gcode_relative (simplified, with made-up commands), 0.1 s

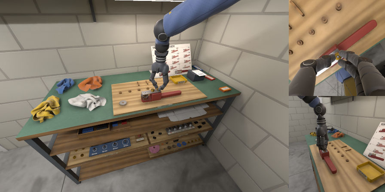R 767 -186 109, 1 0 -100, -55 -83 0, 7, tips 0 -15 176, 15 15 178, -15 14 177. Camera 141 -14 512, 79 -9 -60, -12 -99 0

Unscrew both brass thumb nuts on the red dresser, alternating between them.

G91 G1 X-1.3 Y0.6 Z0.1 A0.0 B0.1 C10.8 S0.0
M100 (middle) 0.0 -1.3 -0.1
